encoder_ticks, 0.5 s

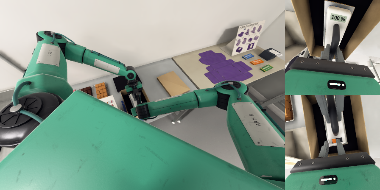R joints 75 -5 -118 108 -145 65 -95, 355 186 99, 32 36 -88, 75 -66 0, 26. L joints 84 56 -118 116 95 -55 101, 415 230 121, -24 -28 -93, 75 -66 1, 18. Torso joints 818. Base. Camera 117 33 744, 47 23 -85, 44 -90 0
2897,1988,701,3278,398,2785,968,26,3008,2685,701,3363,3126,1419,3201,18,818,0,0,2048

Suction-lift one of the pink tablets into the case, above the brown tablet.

2966,2018,747,3339,464,2801,951,26,3062,2718,735,3413,3163,1355,3219,0,818,0,0,2048
